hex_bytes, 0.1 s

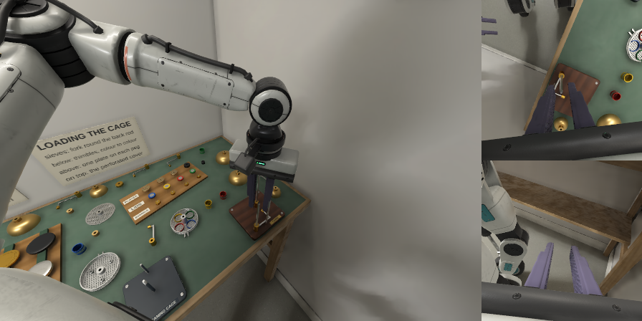R 212 659 19, -78 46 44, 49 0 87, 30. L 46 358 265, 0 100 0, -95 0 33, 24. Base. Camera 1361, 0 64 77, 100 0 0

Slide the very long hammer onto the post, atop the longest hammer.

800800800800800800C437A38A57337F97DF7A2D03800800800
